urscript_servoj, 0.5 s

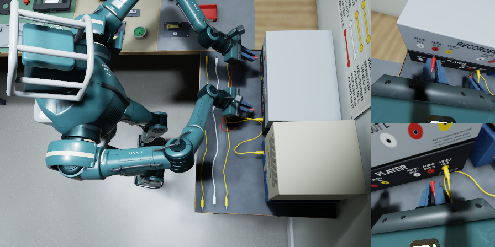R joints 90 -4 -120 77 -139 64 107, 590 58 49, 76 -2 -65, -3 -100 0, 11. L joints 109 49 -125 109 39 -48 -94, 594 238 145, 77 -1 -64, -1 -100 0, 10. Torso joints 412. Base. Camera 482 -385 1239, -11 30 -95, 99 4 -10
servoj([1.5702, -0.0620, -2.0878, 1.3365, -2.4210, 1.1242, 1.8727]) # right
rq_move(231) # right
servoj([1.9028, 0.8615, -2.1842, 1.8976, 0.6847, -0.8346, -1.6353]) # left
rq_move(231) # left
set_torso([0.412])
set_base([0.000, 0.000, 0.0000])

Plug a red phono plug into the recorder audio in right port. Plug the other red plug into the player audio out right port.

servoj([1.5691, -0.0630, -2.0829, 1.2991, -2.4112, 1.0952, 1.8385]) # right
rq_move(255) # right
servoj([1.8988, 0.8471, -2.1817, 1.8670, 0.6989, -0.8209, -1.6465]) # left
rq_move(255) # left
set_base([0.000, 0.000, 0.0004])
